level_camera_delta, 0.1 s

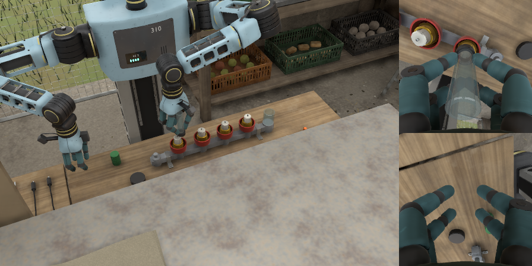R -405 893 783, 0 100 0, -11 0 99, 28, tips 19 -22 131, 19 22 131, -19 22 131, -19 -22 131. L -99 835 874, 1 100 0, -73 1 -68, 15, tips 18 15 129, 19 -16 130, -19 -5 127, -19 4 126. Base. Camera 1783, -2 70 71, 100 3 0

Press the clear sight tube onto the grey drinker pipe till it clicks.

R500500500500500500501t500500499i500500500m500501500r500500500 L426516494500494502485t500477488i500534480m500524484r500477484 B500500500
